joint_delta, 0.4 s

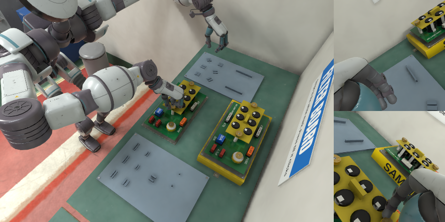R joints 144 29 -105 114 63 -62 73, 725 75 893, 3 1 -100, 93 37 4, 5, tips 11 40 153, 31 75 155, 9 56 87. L joints 148 81 -99 108 79 -67 30, 726 487 975, 1 -1 -100, -100 0 -1, 29, tips 22 -33 153, 34 -82 155, 9 -83 154. Torso joints 269. Base. Camera 1031 -477 1721, -31 50 -81, 84 54 2

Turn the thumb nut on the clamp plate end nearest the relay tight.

R501500500501500498502503t511496500i492504500m500500500 L500500500500500500500501t500500500i500500500m500500500 B500500500
